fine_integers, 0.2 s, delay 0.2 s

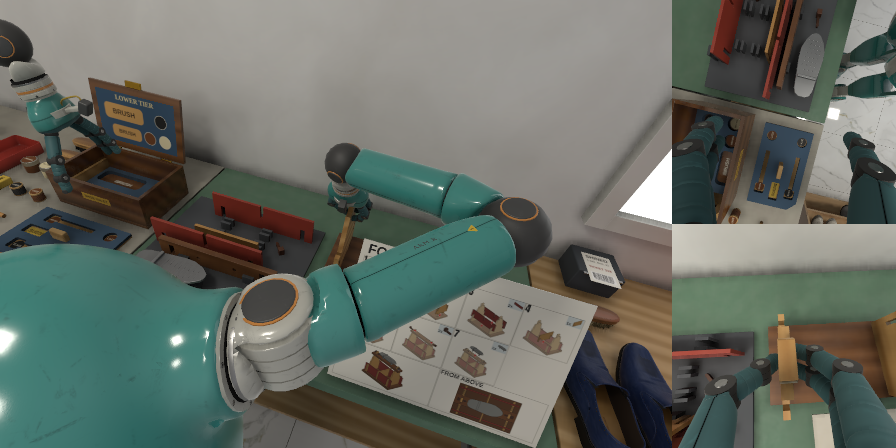R 505 -313 184, 49 -14 -86, -22 -98 4, 5, tips 0 -10 145, 12 12 146, -12 12 146. L 424 248 271, 1 -26 -97, -100 1 -1, 126, tips 0 75 145, 12 -74 147, -12 -74 147. Base. Camera -151 -279 711, 75 0 -66, 9 -99 11
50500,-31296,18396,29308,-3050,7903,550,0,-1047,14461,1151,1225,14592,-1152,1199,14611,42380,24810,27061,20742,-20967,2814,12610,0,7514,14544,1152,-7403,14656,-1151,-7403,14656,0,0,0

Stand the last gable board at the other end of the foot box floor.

50508,-31147,18113,29159,-2975,7888,0,0,-752,14312,1151,980,14494,-1152,901,14512,42359,24784,27106,20740,-20969,2821,12610,0,7514,14544,1151,-7403,14656,-1152,-7403,14656,-10,1,-1
